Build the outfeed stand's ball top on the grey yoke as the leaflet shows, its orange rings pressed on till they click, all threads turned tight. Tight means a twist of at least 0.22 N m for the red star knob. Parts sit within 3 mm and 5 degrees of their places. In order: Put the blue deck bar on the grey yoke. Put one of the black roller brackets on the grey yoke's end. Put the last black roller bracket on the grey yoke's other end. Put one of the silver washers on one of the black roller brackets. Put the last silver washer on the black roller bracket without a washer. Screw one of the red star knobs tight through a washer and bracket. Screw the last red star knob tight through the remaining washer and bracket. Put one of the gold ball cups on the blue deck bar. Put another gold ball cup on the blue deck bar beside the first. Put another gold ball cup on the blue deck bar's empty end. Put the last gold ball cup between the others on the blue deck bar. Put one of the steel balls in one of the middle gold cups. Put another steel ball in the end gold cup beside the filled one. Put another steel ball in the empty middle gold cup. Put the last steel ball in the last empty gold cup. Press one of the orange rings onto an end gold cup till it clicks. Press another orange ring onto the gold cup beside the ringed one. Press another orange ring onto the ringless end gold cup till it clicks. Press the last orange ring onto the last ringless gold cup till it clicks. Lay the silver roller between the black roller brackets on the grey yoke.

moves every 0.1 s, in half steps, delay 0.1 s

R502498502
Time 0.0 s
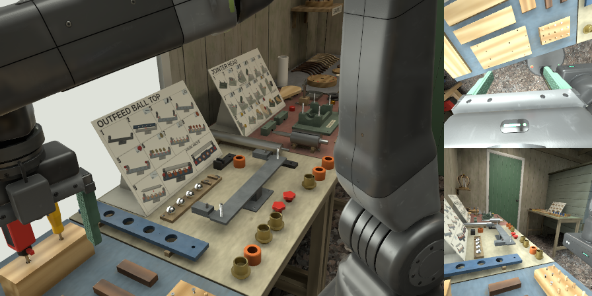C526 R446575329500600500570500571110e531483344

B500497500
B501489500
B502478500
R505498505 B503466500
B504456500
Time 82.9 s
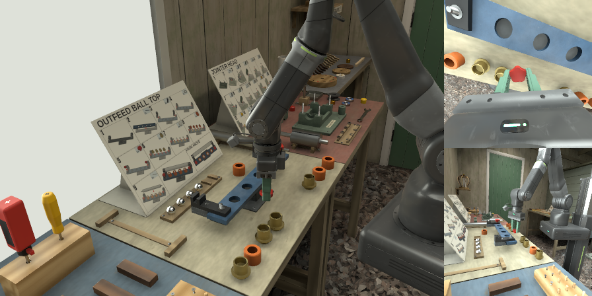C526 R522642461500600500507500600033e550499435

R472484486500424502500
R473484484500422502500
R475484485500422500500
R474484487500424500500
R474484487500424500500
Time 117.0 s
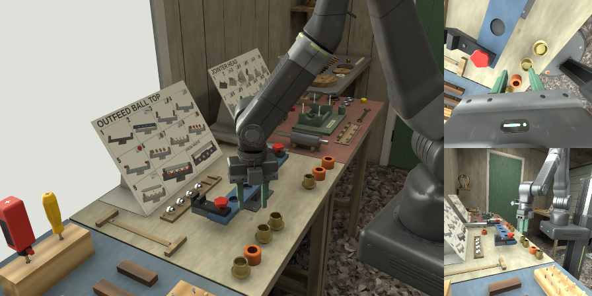C526 R513637438500600500599500514044e552496420

R518544493500482500500
R507524497
R504506499498498500500
R504498501
hold
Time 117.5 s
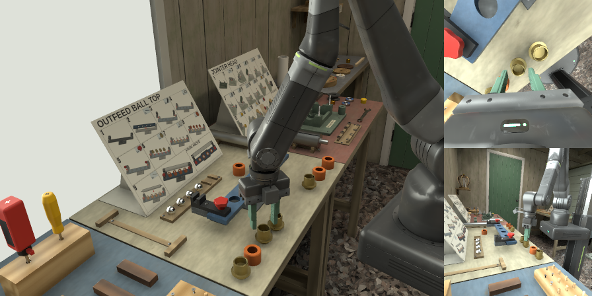C526 R518647436500600500595500532044e545501419

R502502500
R502514500
R502526500
R502532502
R502530500500500500477
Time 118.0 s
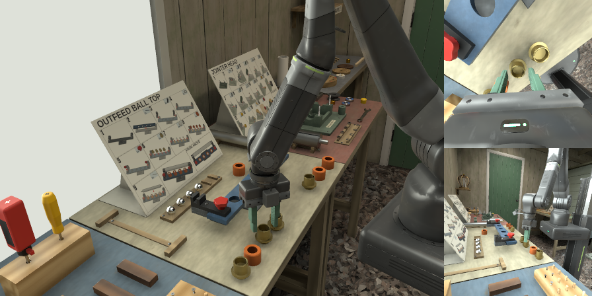C526 R518650436500600499595500532044e542503419

R502518500
hold
hold
hold
hold
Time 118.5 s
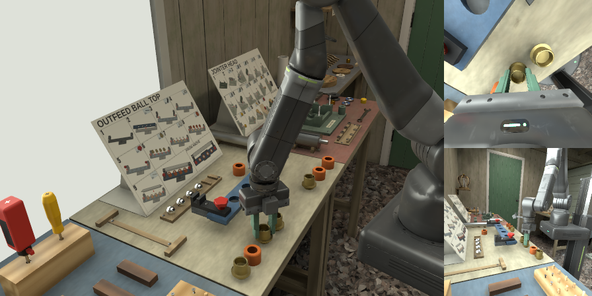C526 R518654436500600499595500532032e538507420

R502494500
R502474502500498500500
R496452507500494500500
R485432524500482500500
R473424542500466500500
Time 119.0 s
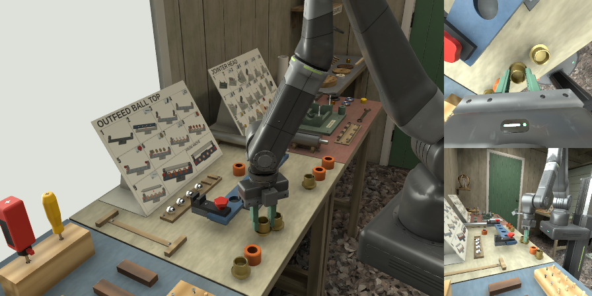C526 R517647438500600499593500536032e543503420

R461434560500452500500
R451452572502442500500
R448470575502438500500
R453486570500442500500
R467508551500460500500
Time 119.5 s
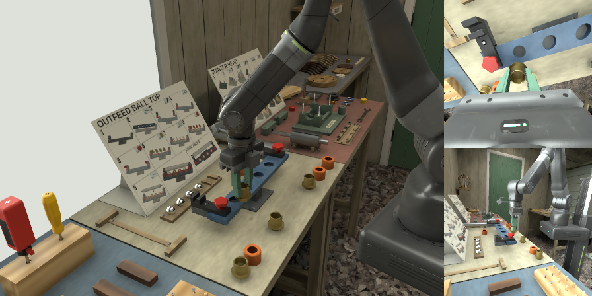C526 R505633455500600500565500576032e551498428

R482522527502476502500
R494516509
hold
R502498498500500500500
hold
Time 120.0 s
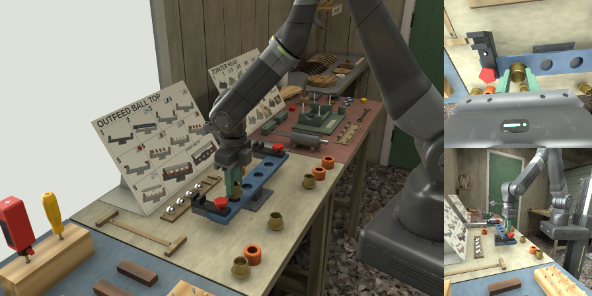C526 R501637461500600500552500585032e546502432

R502500500
R502504500
R502510498
R502514498
R502514498
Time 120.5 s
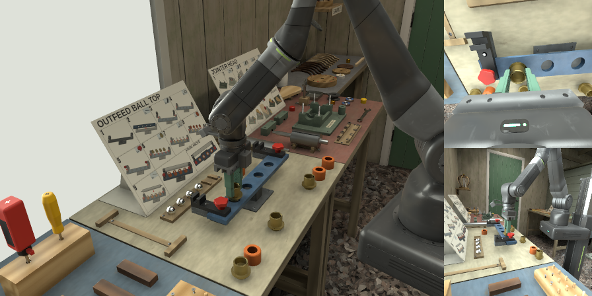C526 R501638460500600500552500585032e545503433

R502508500
hold
hold
R504498499
hold
R502502498
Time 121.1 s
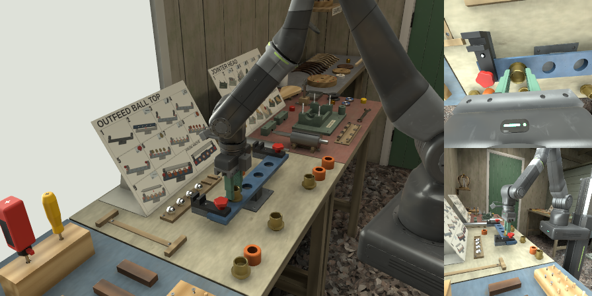C526 R501640461500600500552500585032e543504433

R502506500500500500512
hold
hold
hold
R502496498
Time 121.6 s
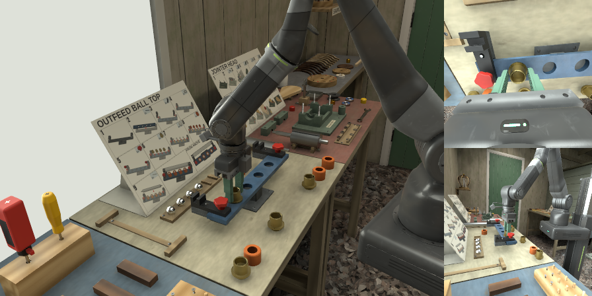C526 R501641461500600500552500585044e543504433

R502480498
R504462499
R511458496
R520466492
R538486483
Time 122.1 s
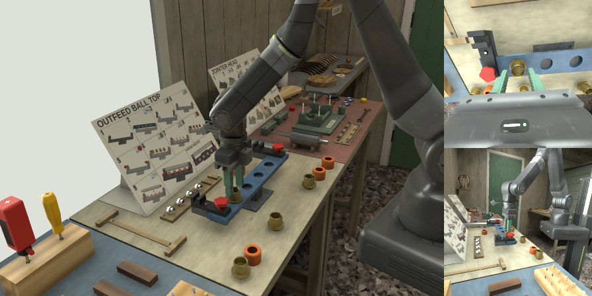C526 R502635460500600500552500585044e547501432

R556506475
R572522468
R577532464
R572538466
R563540470
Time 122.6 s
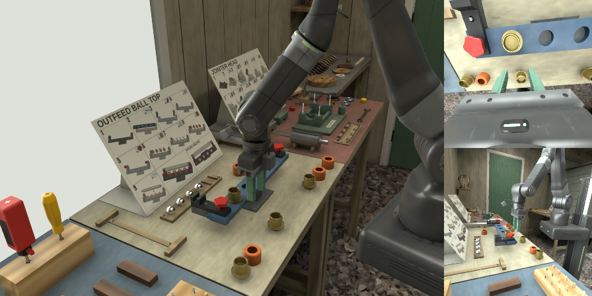C526 R517638453500600500552500585044e552497429

R545538480
R527530489
R513518495
hold
hold
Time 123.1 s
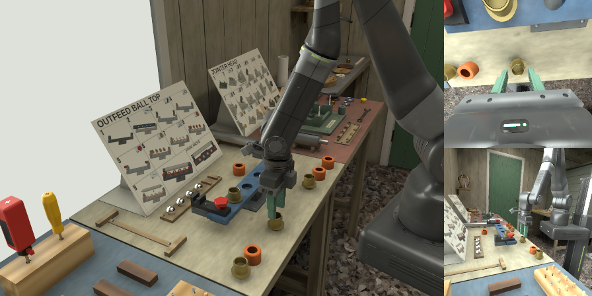C526 R527647448500600500552500585044e548500428

hold
R500514500
R500528500
R500534500
R502528500
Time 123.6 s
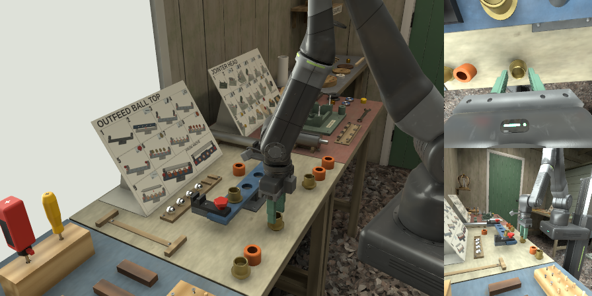C526 R527651448500600500552500585044e544502429

R502516500
hold
hold
R502498500500500500478
hold
hold
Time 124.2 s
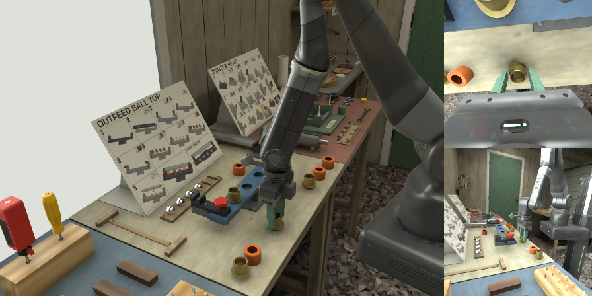C526 R527654448500600500552500585044e540506429

hold
R502496500
R500476502
R496450507
R487430526
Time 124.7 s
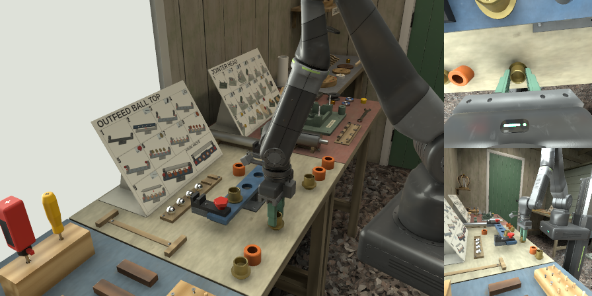C526 R527652449500600500552500585032e542504429

R474424548
R464436568
R455454581
R450474584
R454488578
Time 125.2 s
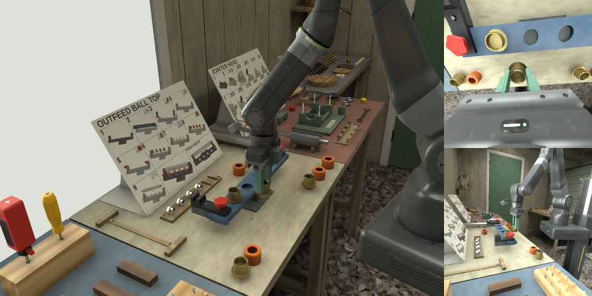C526 R518635463500600499552501585032e555496434

R466506556
R481520533
R493516513
hold
hold
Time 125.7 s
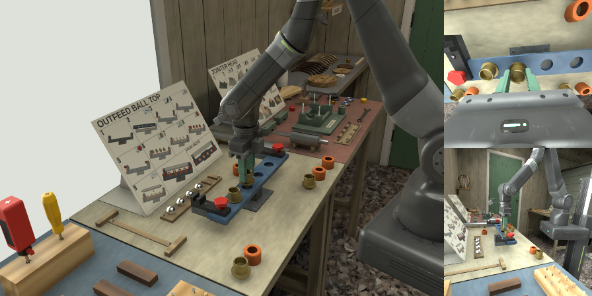C526 R510637476500600500552500585032e549502442

hold
hold
R502506500
R502512500
R502514498
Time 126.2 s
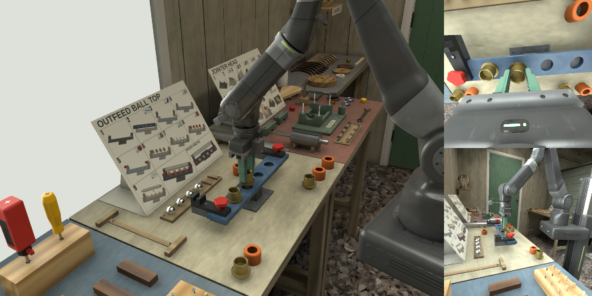C526 R510637476500600500552500585032e549502442

R502514498
hold
hold
hold
R502502500
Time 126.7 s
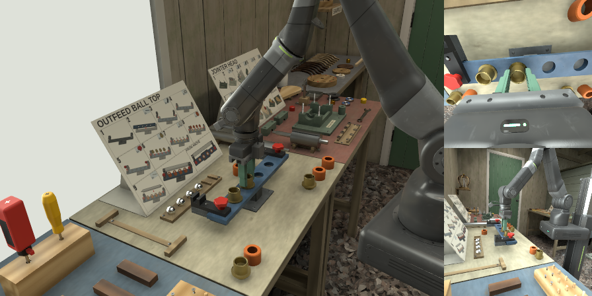C526 R510640476500600500552500585032e547503443

R502506500500500500512
hold
hold
hold
hold
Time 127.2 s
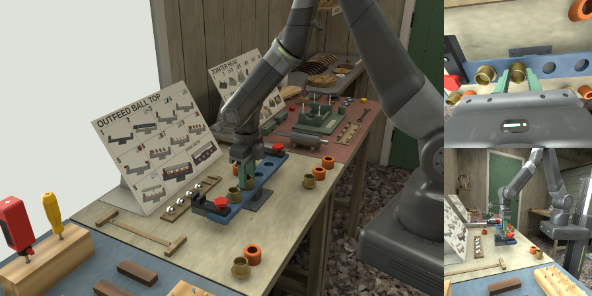C526 R510641476500600500552500585044e547504443

hold
R500496498
R502478498
R504458501
R510448502
R519450506
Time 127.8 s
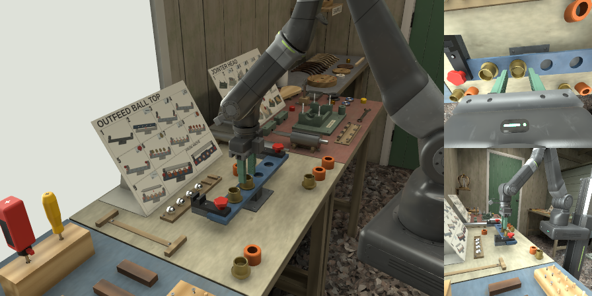C526 R510635476500600500552500585044e550501442

R544464517
R568484526
R583502533
R589514534
R591522535
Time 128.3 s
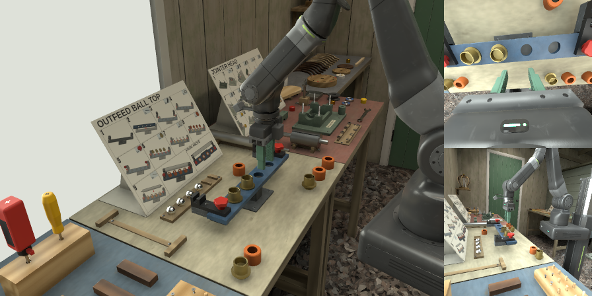C526 R526630483500600500552500585044e560495443

R589528534
R585530533
R582532531
R576536528
R569540524
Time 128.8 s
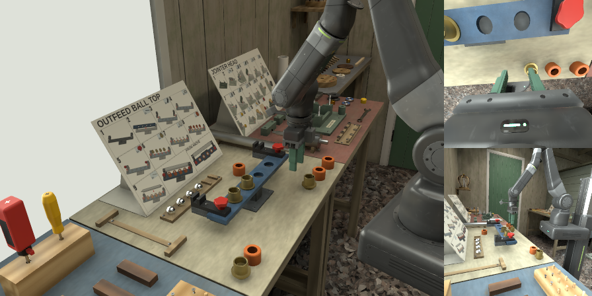C526 R549638492500600499552501585044e566496454

R549538518
R529532510
R511518504
R504506499
hold
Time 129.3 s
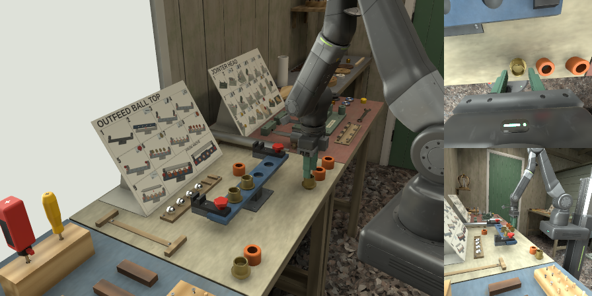C526 R558647496500600499552500585044e565501464

R500498498
hold
hold
R500514500
R500528500
R500532500
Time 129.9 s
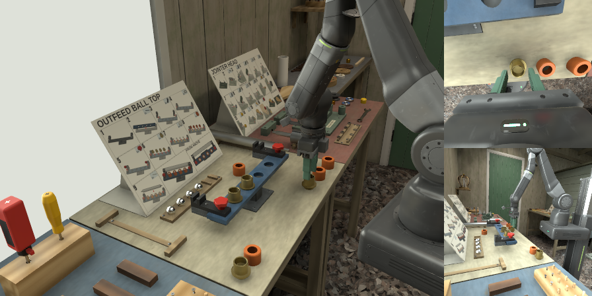C526 R558649496500600500552500585044e564502465

R500528498
R502516498
hold
hold
R500500498500500500477
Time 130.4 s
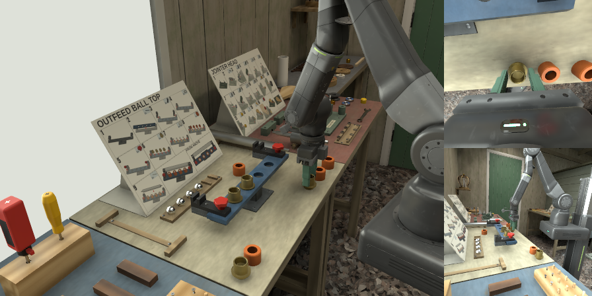C526 R558654496500600500552500585044e561507469

R500500498
hold
hold
hold
hold
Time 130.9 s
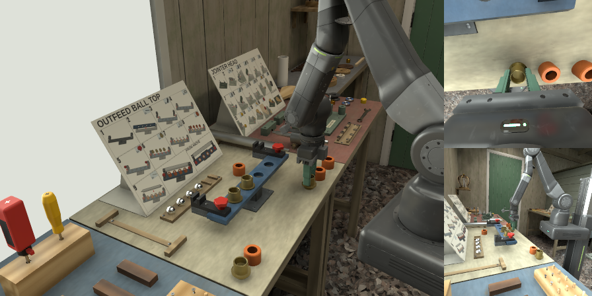C526 R558654496500600500552500585032e561507469

R500494498
R498474500
R491452502
R474432509
R452424517
R430434525
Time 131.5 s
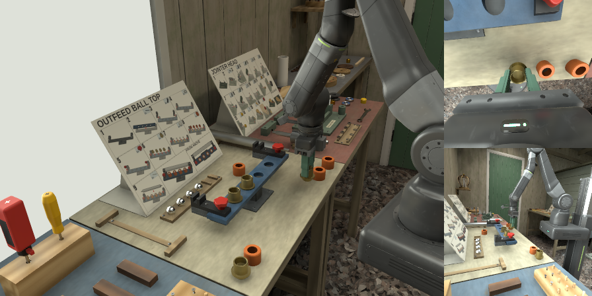C526 R555645497500600500552500585032e565501462

R416454532
R412474533
R418488530
R440506523
R465520513
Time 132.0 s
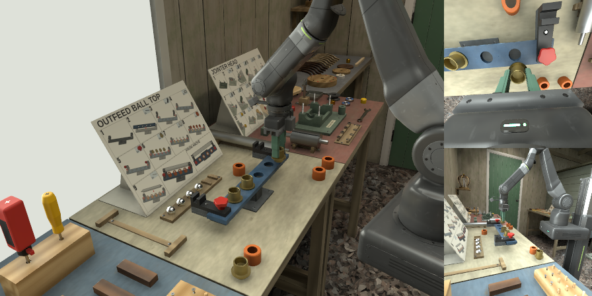C526 R534634505501600499552500585032e562500458

R487516505
R498504500
hold
hold
R502504500
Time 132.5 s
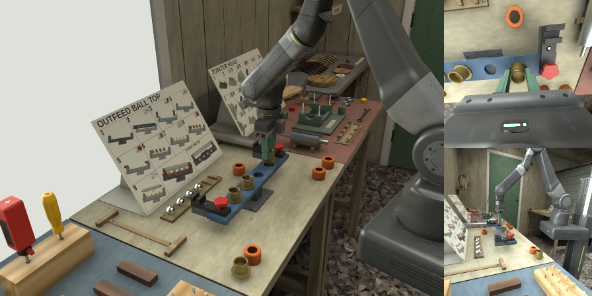C526 R529637507500600500552500585032e558503460

R502512500
R502514498
R502514498
R500508498
hold
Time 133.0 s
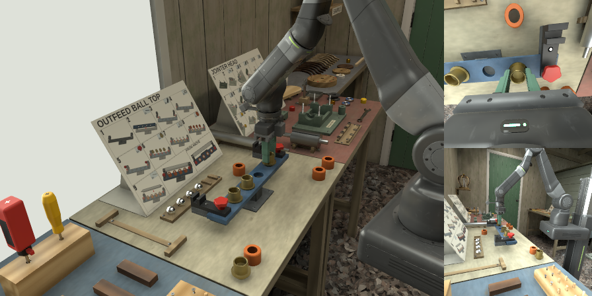C526 R529640507500600500552500585032e556505462

hold
R502498498
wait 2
R500502498
R500504498500500500512
hold
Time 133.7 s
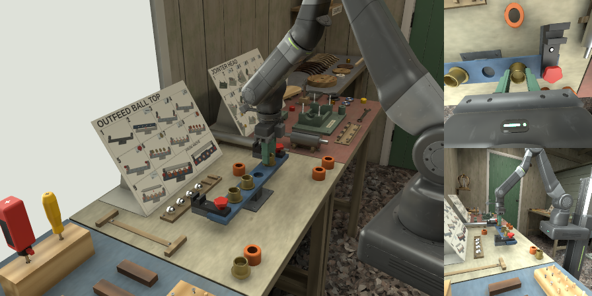C526 R529640507500600500552500585032e556506462

R502500500
hold
hold
hold
hold
hold
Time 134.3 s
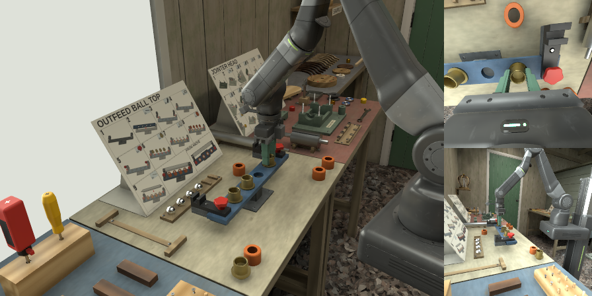C526 R529641507500600500552500585032e556506462

hold
hold
R500494498
R502476498
R501458496
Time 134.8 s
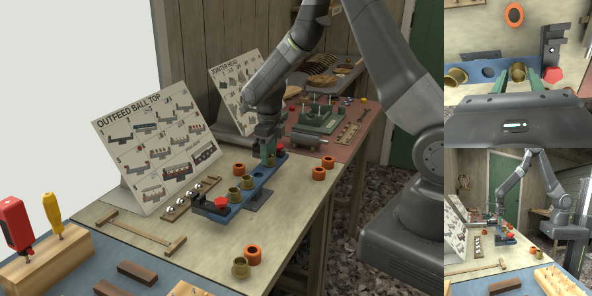C526 R529640507500600499552500585044e556506462

R500450490500502502500
R495454476500506500500
R488466449500512500500
R479482422500520500500
R476494407500524500500
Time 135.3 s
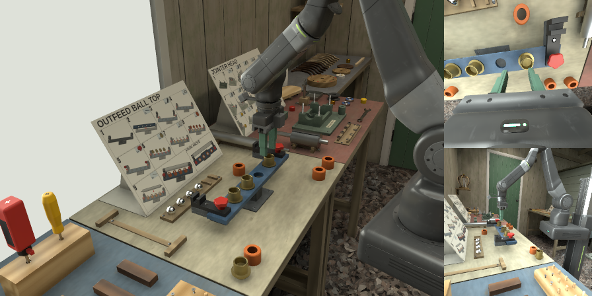C526 R527629499500600500558500582044e561499454

R475504403500524500500
R475510401500524500500
R475512401500524500500
R475512401500524502500
R475512401498526502500
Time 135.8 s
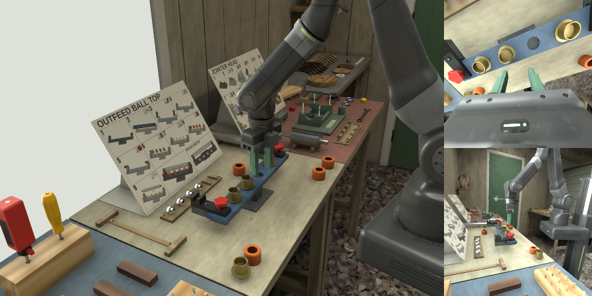C526 R519631472500600501575499566044e558496439

R475512401498526500500
R475514403500524500500
R477514402500524502500
R475514401498524502500
R475514403498524502500
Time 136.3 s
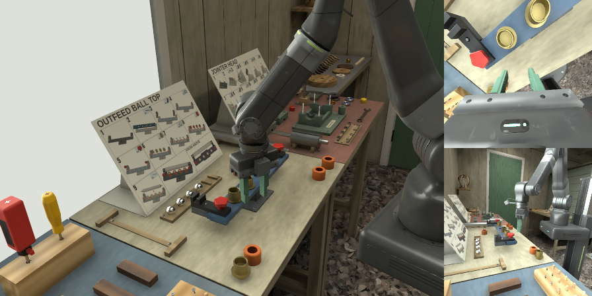C526 R512635445500600501589500546044e553496425

R475514403498526500500
R476516405498524500500
R475518409500522502500
R477522414500522502500
R481526423498520500500
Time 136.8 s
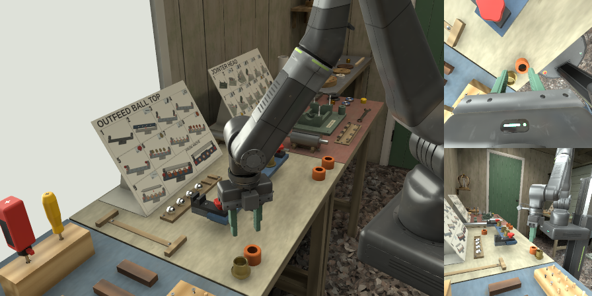C526 R505640419500600501597500525044e548499410

R487530444498514500500
R493528466498510502500
R497518485
hold
hold
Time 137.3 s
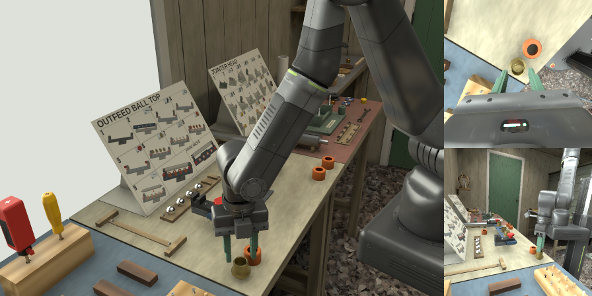C526 R502647408500600500599500515044e542504401

hold
hold
hold
R502514500
R502528500
R500534500
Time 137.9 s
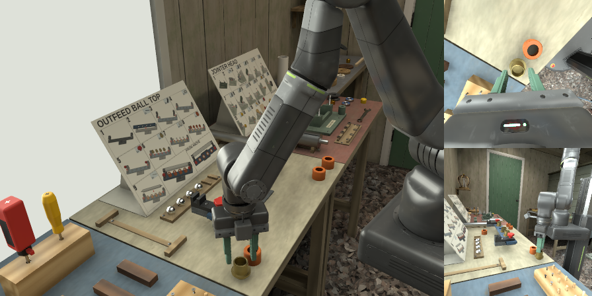C526 R503649408500600500599500515044e541505401

R500530500
R502516500
hold
hold
R502500502500500500478
hold
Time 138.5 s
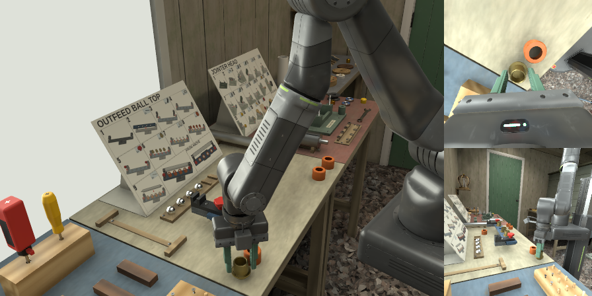C526 R502654408500600500599500515044e537509399

hold
hold
hold
hold
hold
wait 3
